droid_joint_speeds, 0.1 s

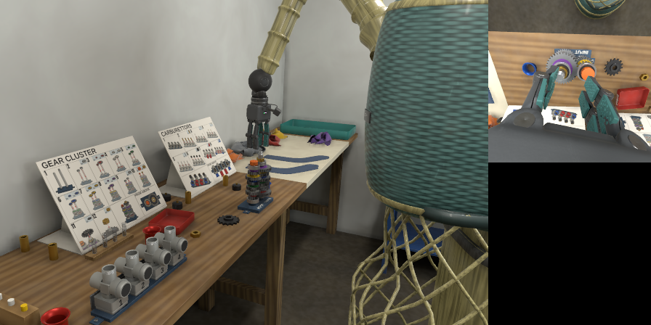R joints 153 35 -20 129 118 23 60, 489 -485 251, 1 -1 -100, 58 81 -1, 49. Torso joints 831. Base. Camera 422 992 601, 8 -96 -28, -100 -9 2

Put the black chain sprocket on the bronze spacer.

[-0.18, -0.03, 0.38, -0.02, -0.17, 0.08, -0.27, 0.56, 0.000, 0.000, 0.000, 0.00]
